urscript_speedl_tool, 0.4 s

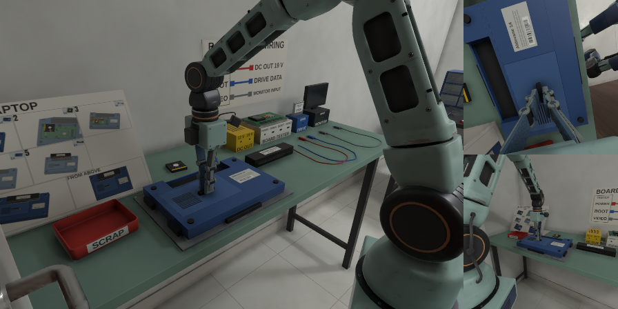R -57 384 648, 0 100 0, 65 0 -76, 11. Base. Camera 440, 1 42 91, 100 -3 0

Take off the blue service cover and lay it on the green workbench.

speedl(in_tool([0.000, 0.001, -0.035, 0.00, 0.00, 0.00]), a=5)
rq_move(255)
set_base([0.000, 0.000, 0.000])
